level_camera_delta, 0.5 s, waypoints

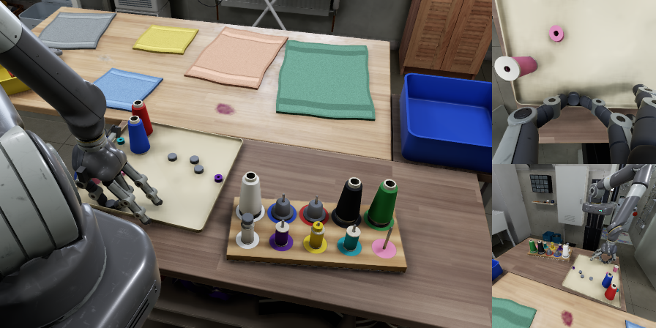R -322 772 706, -1 100 0, 96 1 -29, 20, tips 0 -23 175, 30 109 169, 0 20 178, -30 109 169. Base. Camera 1620, 0 68 73, 100 0 0

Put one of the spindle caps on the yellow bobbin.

R535424491500500500485t500504499i500494503m500495499r500495503 B500500500
